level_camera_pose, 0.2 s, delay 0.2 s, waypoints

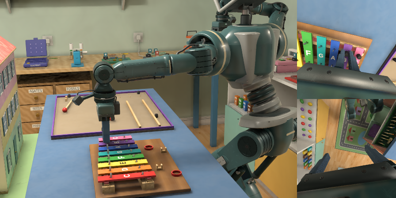R 376 277 2067, 0 100 0, -75 0 -66, 110. L -141 443 1168, -1 100 0, -18 0 98, 13. Base. Camera 505, 0 26 96, 100 2 0
R594569767500600500425500434110 L465611542499600500482500598013 B500500500

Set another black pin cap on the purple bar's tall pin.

L465611542500600500482500598023 B501500500
